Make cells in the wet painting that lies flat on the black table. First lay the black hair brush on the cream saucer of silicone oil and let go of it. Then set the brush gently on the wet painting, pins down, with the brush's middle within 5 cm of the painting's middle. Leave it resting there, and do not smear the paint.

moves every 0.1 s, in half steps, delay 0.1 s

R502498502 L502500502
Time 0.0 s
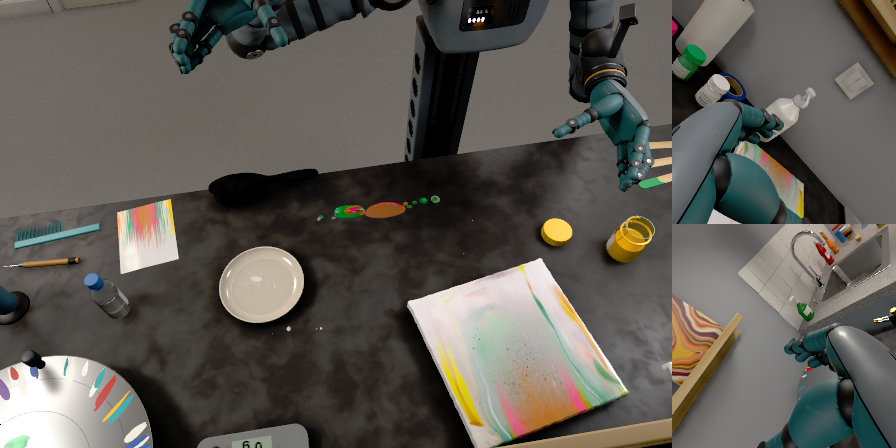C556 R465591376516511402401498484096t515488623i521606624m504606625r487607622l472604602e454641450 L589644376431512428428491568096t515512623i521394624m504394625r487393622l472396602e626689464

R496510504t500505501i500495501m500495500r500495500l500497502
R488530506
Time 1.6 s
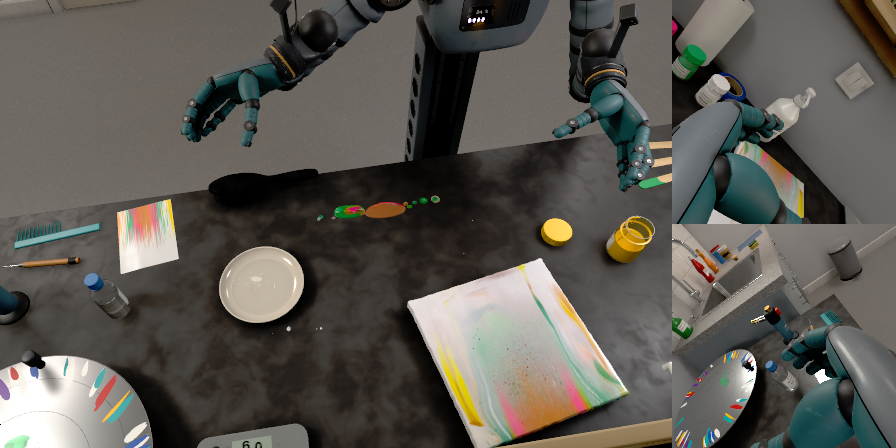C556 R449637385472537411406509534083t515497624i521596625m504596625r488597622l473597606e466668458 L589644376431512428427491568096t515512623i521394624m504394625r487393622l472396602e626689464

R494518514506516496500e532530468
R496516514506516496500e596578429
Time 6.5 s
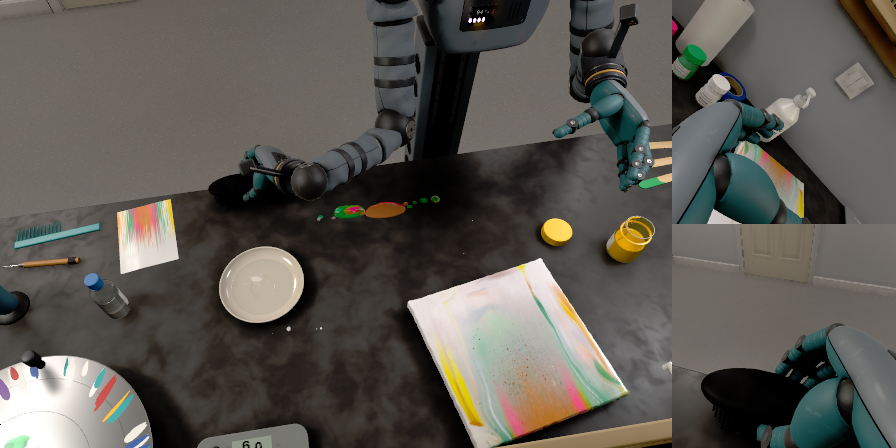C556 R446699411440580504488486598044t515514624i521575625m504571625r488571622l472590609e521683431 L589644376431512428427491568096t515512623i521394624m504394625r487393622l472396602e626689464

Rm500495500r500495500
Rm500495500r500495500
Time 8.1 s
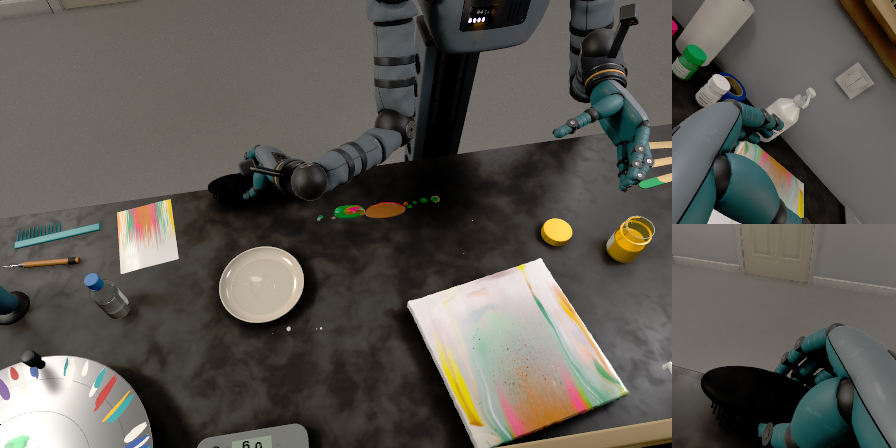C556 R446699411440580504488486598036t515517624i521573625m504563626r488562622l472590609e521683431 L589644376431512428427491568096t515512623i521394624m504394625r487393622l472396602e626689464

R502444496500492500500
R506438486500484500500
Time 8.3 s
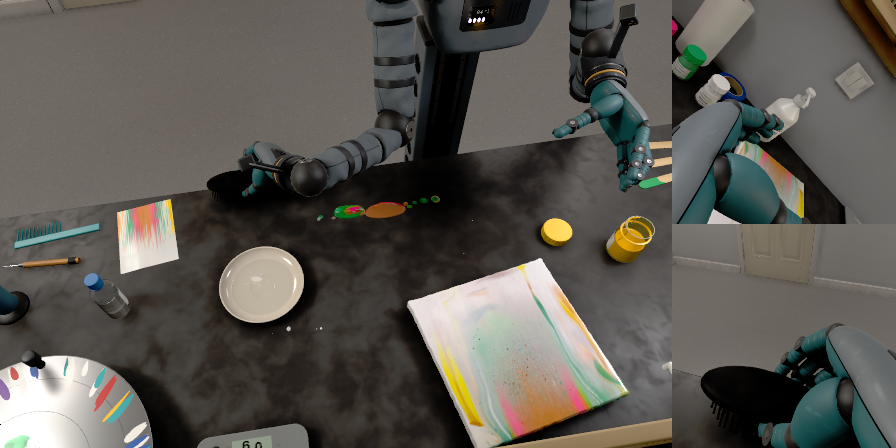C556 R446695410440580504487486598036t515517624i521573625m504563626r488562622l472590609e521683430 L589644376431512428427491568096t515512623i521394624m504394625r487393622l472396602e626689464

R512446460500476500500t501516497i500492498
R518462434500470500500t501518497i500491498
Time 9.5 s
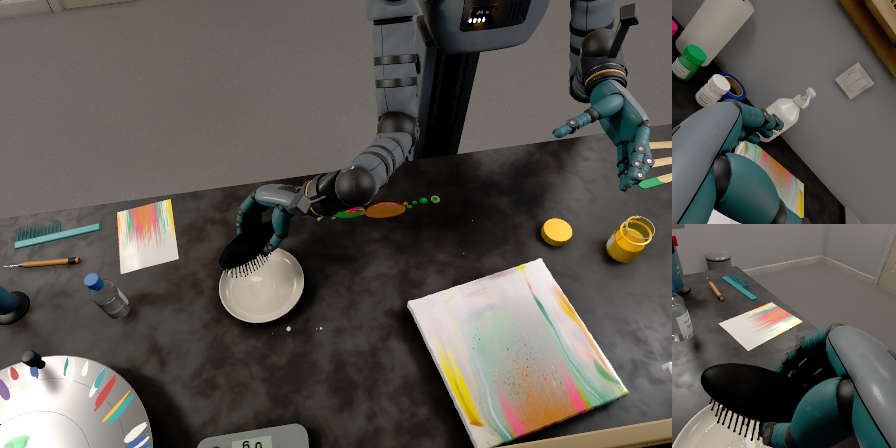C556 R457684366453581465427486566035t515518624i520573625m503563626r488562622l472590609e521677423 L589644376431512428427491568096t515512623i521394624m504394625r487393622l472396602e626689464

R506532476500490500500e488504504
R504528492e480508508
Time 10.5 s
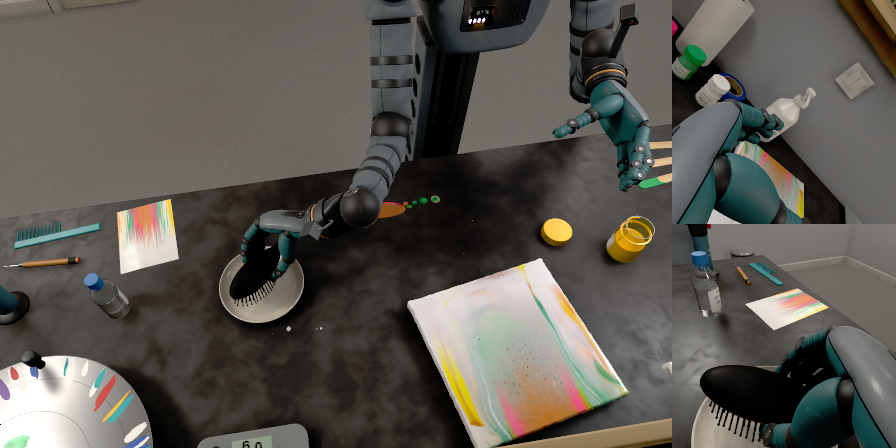C556 R459693359456581462422486561035t514517624i521573625m504563626r488562622l472590609e519679424 L589644376431512428427491568096t515512623i521394624m504394625r487393622l472396602e626689464

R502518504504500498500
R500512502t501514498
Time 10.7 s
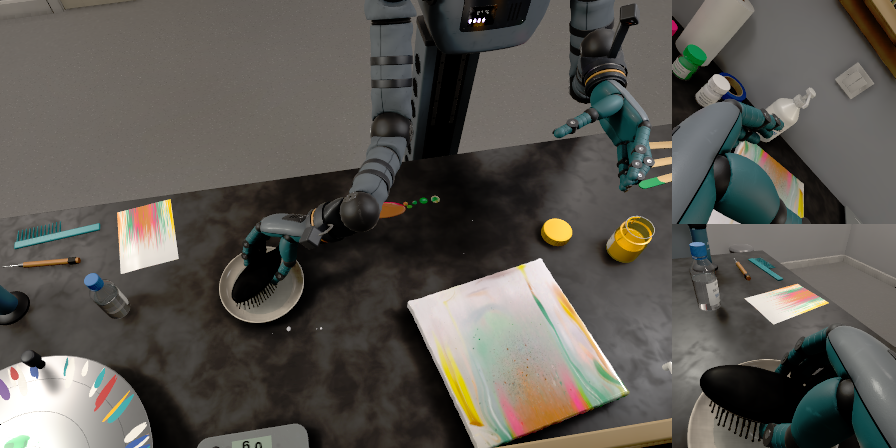C556 R459695359457582463422486560035t514517624i521573625m504563626r488562622l472590609e519679424 L589644376431512428427491568096t515512623i521394624m504394625r487393622l472396602e626689464

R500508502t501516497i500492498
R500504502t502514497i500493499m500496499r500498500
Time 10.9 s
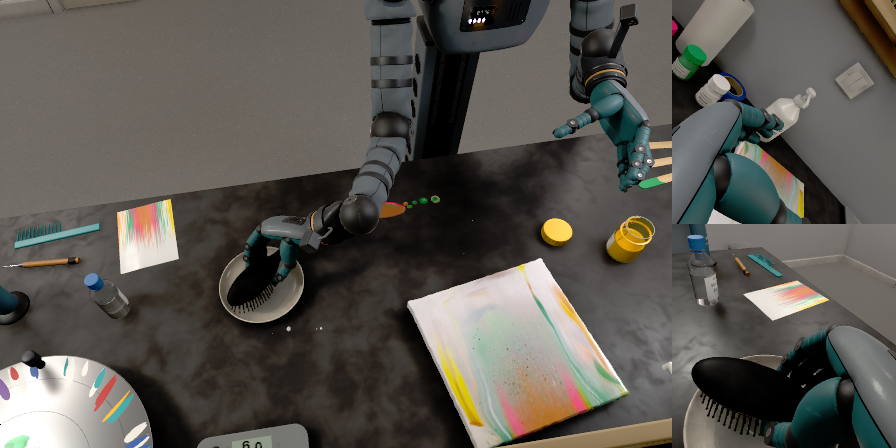C556 R459697359457583464422486560024t514524623i520569625m504558624r488562622l472590609e519679424 L589644376431512428427491568096t515512623i521394624m504394625r487393622l472396602e626689464

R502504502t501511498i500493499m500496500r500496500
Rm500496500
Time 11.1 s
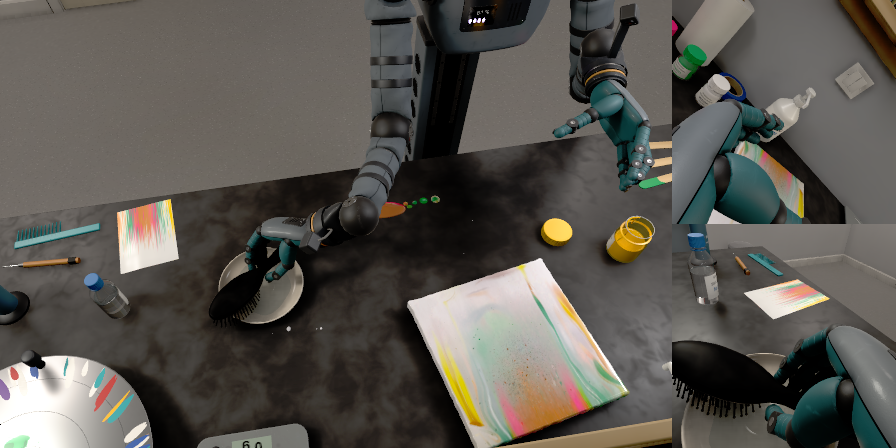C556 R459698359457583464422486560012t515533622i520565624m504555623r488561622l472590609e518679424 L589644376431512428427491568096t515512623i521394624m504394625r487393622l472396602e626689464

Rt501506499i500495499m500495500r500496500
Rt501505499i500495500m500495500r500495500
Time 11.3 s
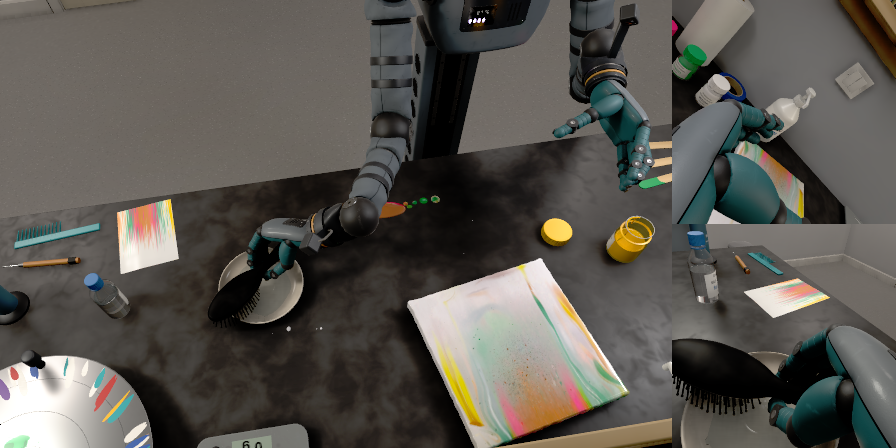C556 R459698359457583464422486560002t516539621i520560623m504553624r488558622l472590609e519679424 L589644376431512428427491568096t515512623i521394624m504394625r487393622l472396602e626689464

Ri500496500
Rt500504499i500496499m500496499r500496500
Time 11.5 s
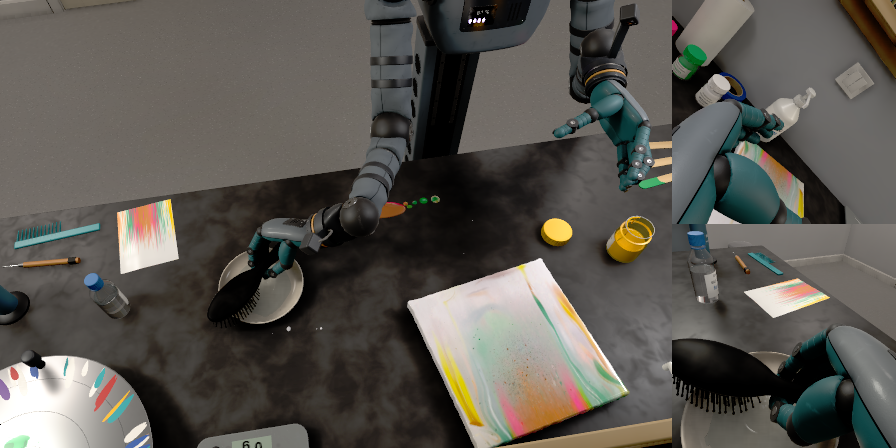C556 R459698359457583464422486560000t516541620i520558623m504549624r488556622l472590609e519679424 L589644376431512428427491568096t515512623i521394624m504394625r487393622l472396602e626689464

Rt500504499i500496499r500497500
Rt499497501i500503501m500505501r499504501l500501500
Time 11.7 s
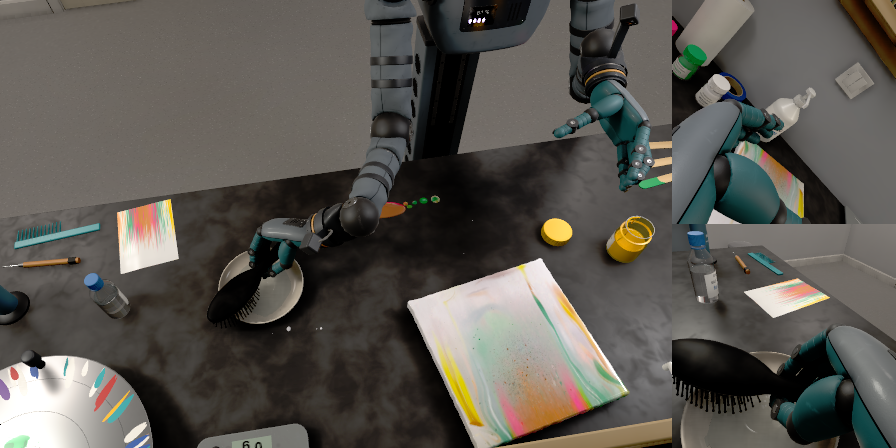C556 R459698359457583464422486560000t517543620i520556623m504548624r488553622l472590609e519679424 L589644376431512428427491568096t515512623i521394624m504394625r487393622l472396602e626689464

Rt499477505i501521504m499525504r499518503l500504499
Rt499463505i501537503m499543503r498536501l500506497
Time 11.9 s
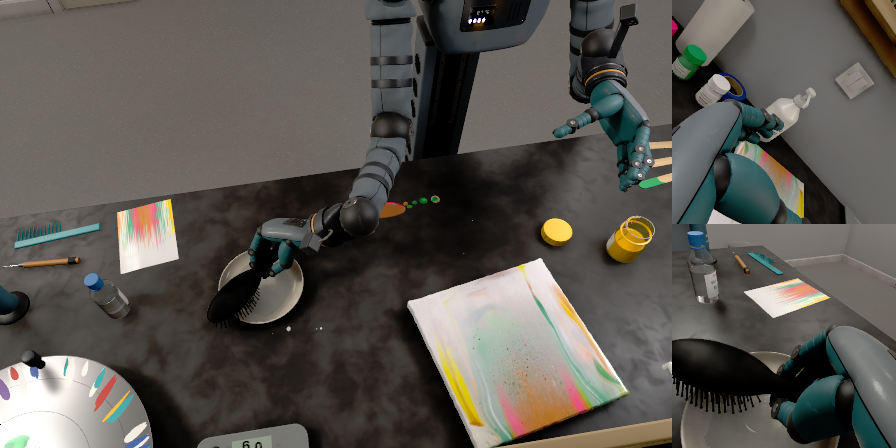C556 R459698359457583464422486560000t516543620i520556623m504548624r488553622l472590609e519679424 L589644376431512428427491568096t515512623i521394624m504394625r487393622l472396602e626689464

Rt499460502i500533501m500541500r498536499l500506497
Ri500520499r500523497
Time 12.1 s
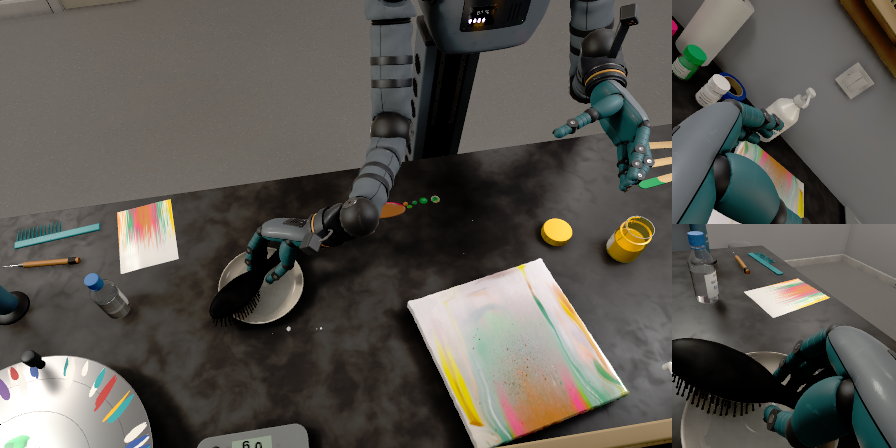C556 R459698359457583464422486560035t515523625i521576627m503572628r487571625l472593608e519679424 L589644376431512428427491568096t515512623i521394624m504394625r487393622l472396602e626689464

Rt500488499i500508499r501510498l500503499
Rr502505499l501501500
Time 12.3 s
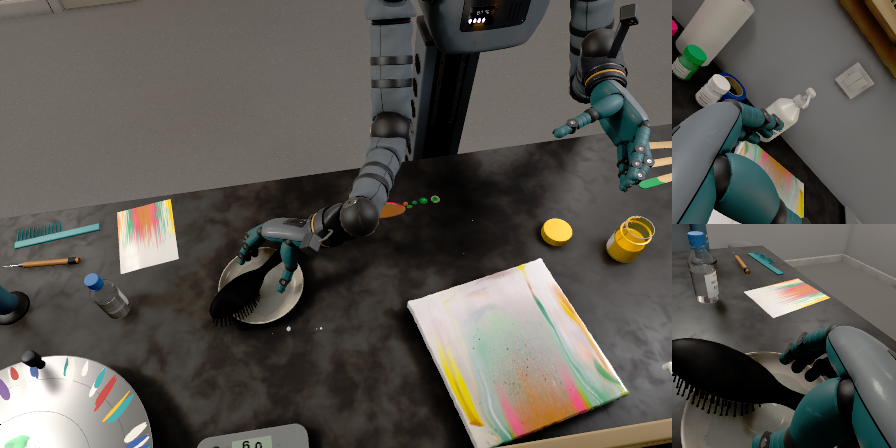C556 R459698359457583464422486560078t515501625i521594626m504594626r486592623l472597606e519679424 L589644376431512428427491568096t515512623i521394624m504394625r487393622l472396602e626689464

hold
R502490504
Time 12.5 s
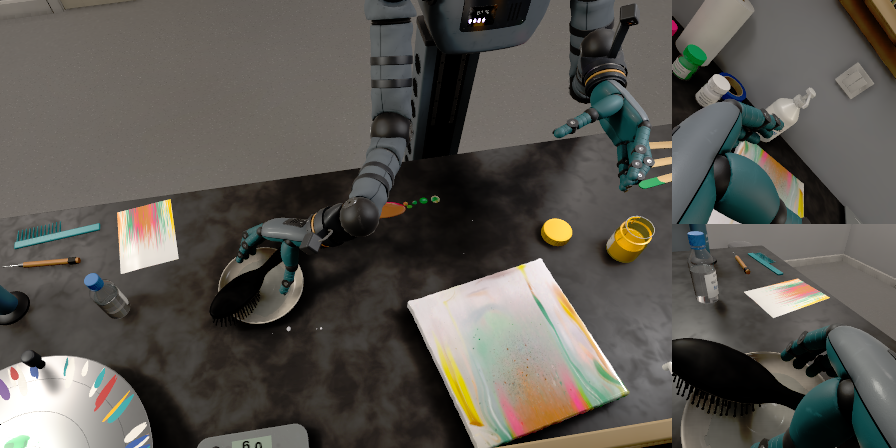C556 R459698359457583464422486560084t515497624i521596626m504596625r487595622l472599605e519679424 L589644376431512428427491568096t515512623i521394624m504394625r487393622l472396602e626689464

R502478506
R504468504
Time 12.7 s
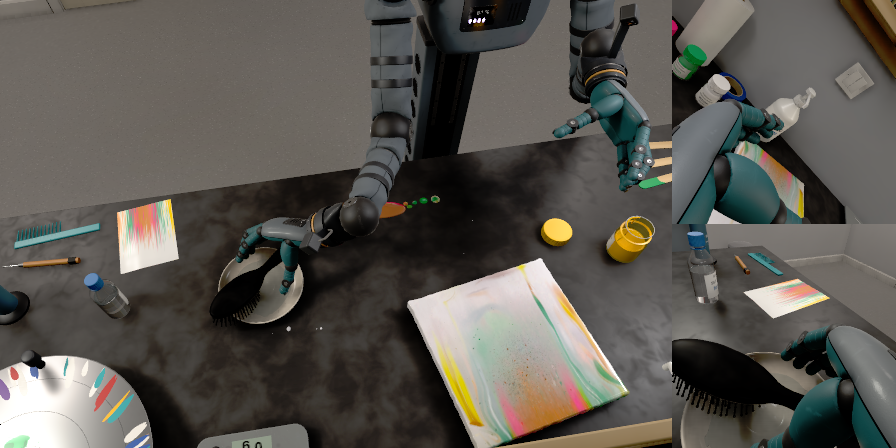C556 R459697359457583464422486560084t515497624i521596626m504597625r488597622l472598606e519679424 L589644376431512428427491568096t515512623i521394624m504394625r487393622l472396602e626689464

R506464504
R506464506
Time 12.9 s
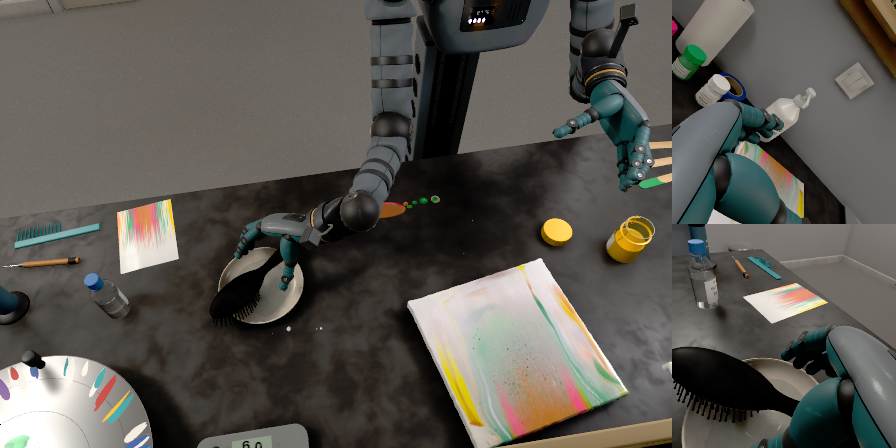C556 R459694359457583464421486560084t515497625i521596626m504597625r488597622l472598606e519679424 L589644376431512428427491568096t515512623i521394624m504394625r487393622l472396602e626689464

R504468506
R504480504
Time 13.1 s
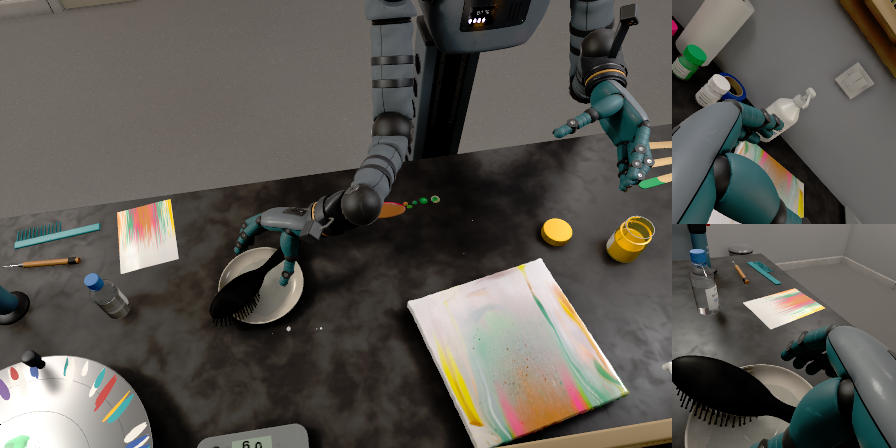C556 R460690360457583464421486560084t515497625i521596626m504597625r488597622l473598606e519678423 L589644376431512428427491568096t515512623i521394624m504394625r487393622l472396602e626689464

hold
hold
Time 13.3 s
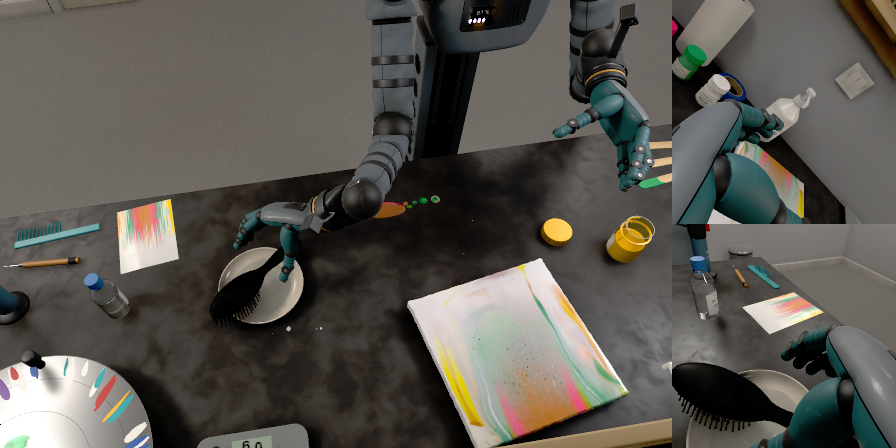C556 R460688360457583464421486560084t515497625i521596626m504597625r488597622l473598606e519678422 L589644376431512428427491568096t515512623i521394624m504394625r487393622l472396602e626689464

R490508492496500504500m500499500r500499500l500499500
R482516482490502510500t500504500i500497500m500495500r500496500l500496502
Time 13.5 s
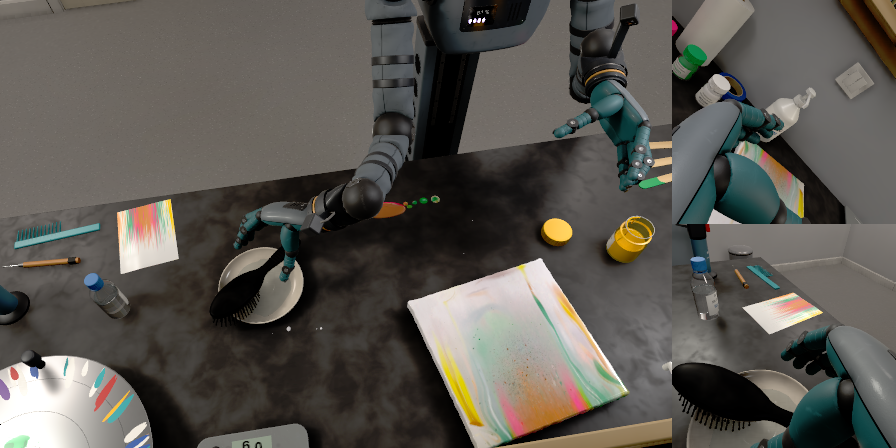C556 R460688360457583464421486560084t515497625i521596626m504597625r488597622l473598606e520678422 L589644376431512428427491568096t515512623i521394624m504394625r487393622l472396602e626689464

R476522474488504514500l500498501e474498498
R474524472486502514500t500504500i500497500m500495500r500495500l500497501e464494496
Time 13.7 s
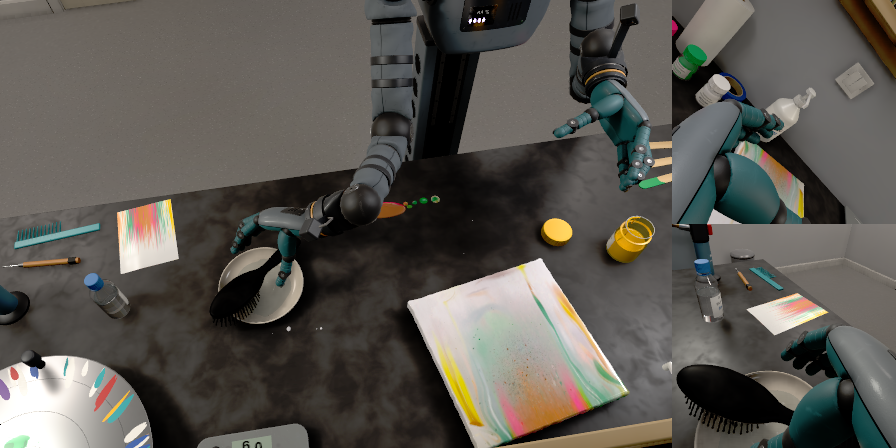C556 R458690358454580461422485561082t515498625i521596626m504595625r488595622l473596606e518678422 L589644376431512428427491568096t515512623i521394624m504394625r487393622l472396602e626689464

R476522474486502514500t500504500i500497500m500495500r500495500l500497501e464492496
R480520478488502512500t500504500m500495500r500495500e468490492
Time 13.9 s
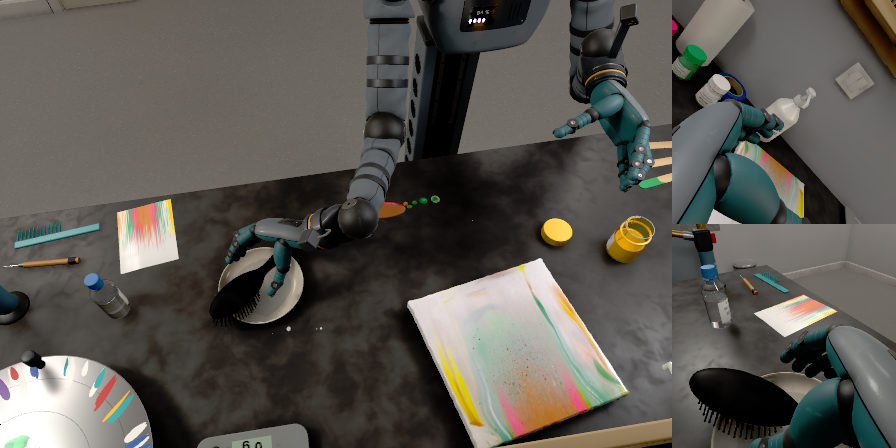C556 R455692354449575458424484563076t515501625i521593626m504592625r488592622l473594607e514677422 L589644376431512428428491568096t515512623i521394624m504394625r487393622l472396602e626689464

R484516482492502510500t500504500i500497500m500495500r500495500l500494502e480490490
R488510488494502508500t500504500i500497500m500495500r500495500l500491501
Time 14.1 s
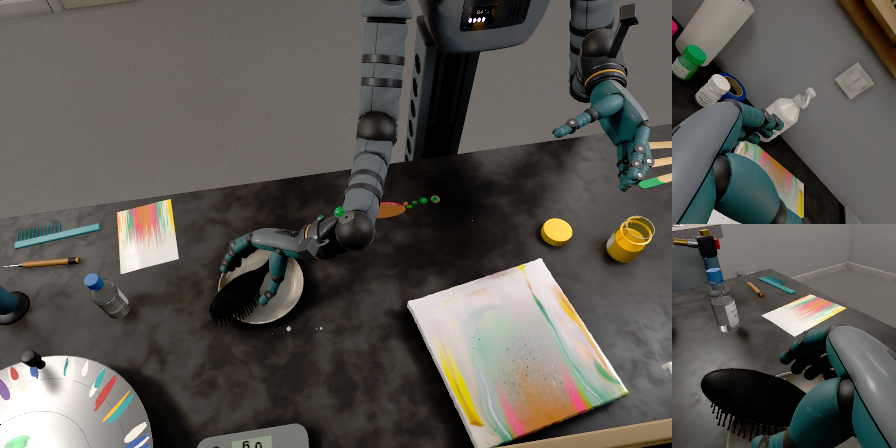C556 R452695351445571455426483565071t515504625i521591626m504588625r488589622l472593608e511676422 L589644376431512428428491568096t515512623i521394624m504394625r487393622l472396602e626689464

R496502494t500504500m500495500r500495500l500492501
R500498500t500504500i500497500m500495500r500495500l500495500
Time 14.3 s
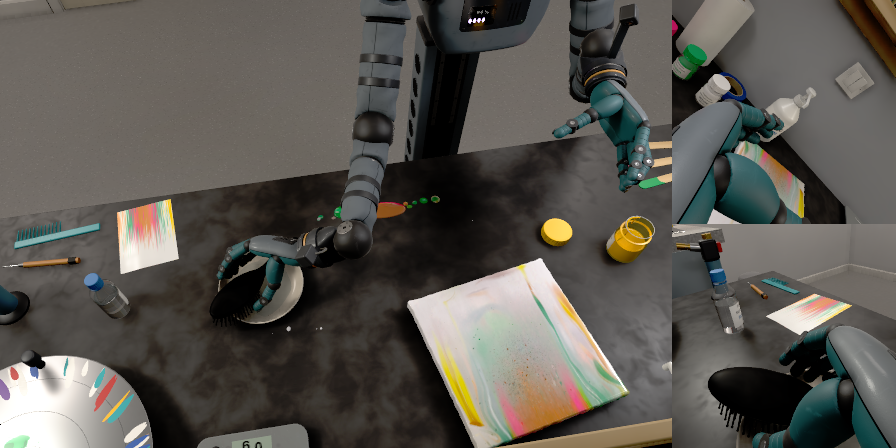C556 R450696349442568454427482566066t515506625i521590626m504585625r488586622l473587609e510675420 L589644376431512428427491568096t515512623i521394624m504394625r487393622l472396602e626689464

Rt500504500m500495500r500495500l500495500
Rt500504500i500497500m500495500r500495500l500495500
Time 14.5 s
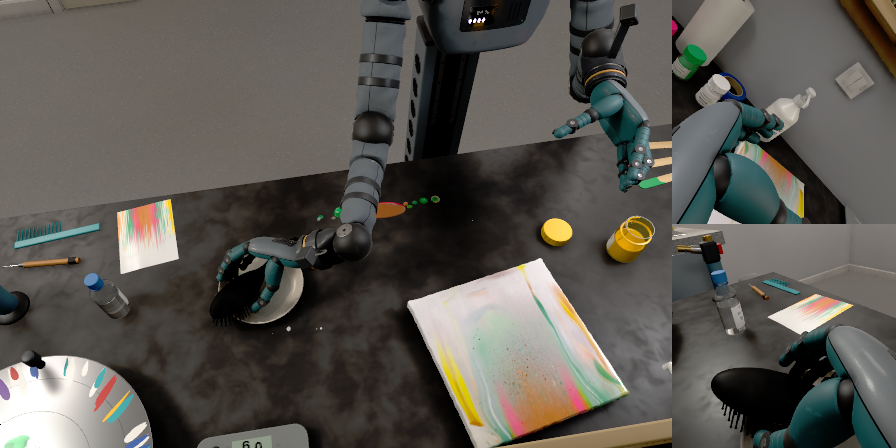C556 R450696349442567454427482566061t515508625i521588626m504582625r488583622l472583609e510675420 L589644376431512428427491568096t515512623i521394624m504394625r487393622l472396602e626689464

Rt500504500i500497500m500495500r500495500l500495500
Rt500504500m500495500r500495500l500495500
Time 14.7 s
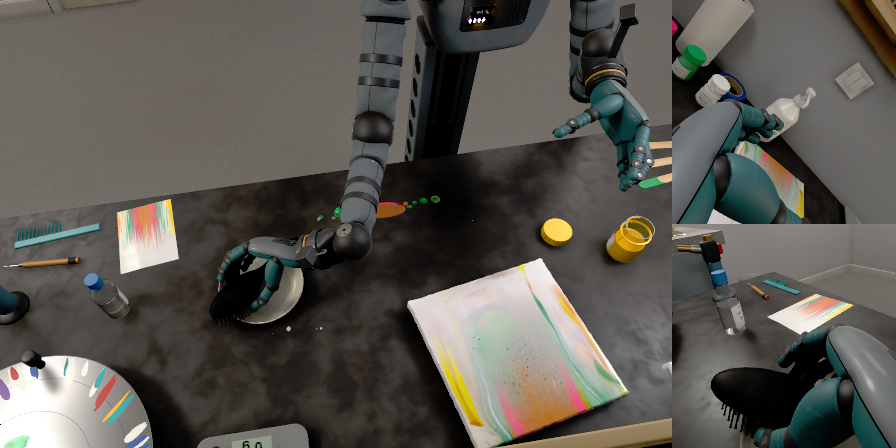C556 R450696349442567454427482566057t515511625i521587626m504579625r488579622l472579609e510675420 L589644376431512428427491568096t515512623i521394624m504394625r487393622l472396602e626689464

Rt500504500i500497500m500495500r500495500l500495500
Rt500504500i500497500m500495500r500495500l500495500
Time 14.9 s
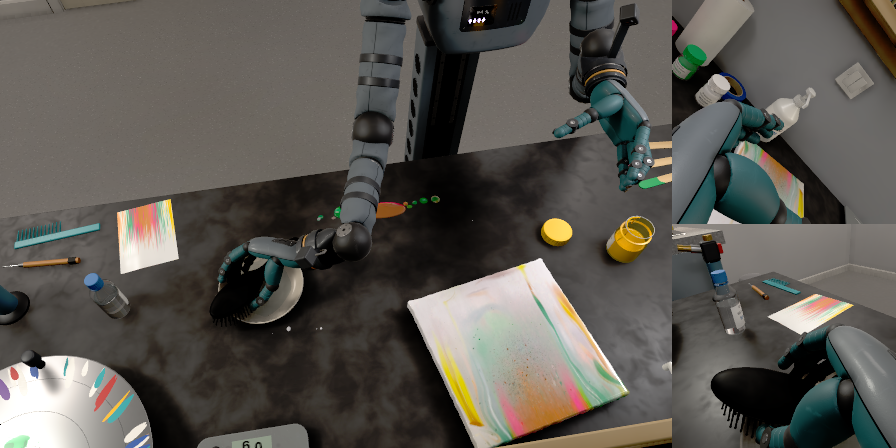C556 R450696349442567454427482566052t515513625i521585626m504576625r488576622l472576609e510675420 L589644376431512428428491568096t515512623i521394624m504394625r487393622l472396602e626689464

Rt500504500i500496500m500495500r500495500l500495500
Rt500505500i500496500m500495500r500495500l500495500
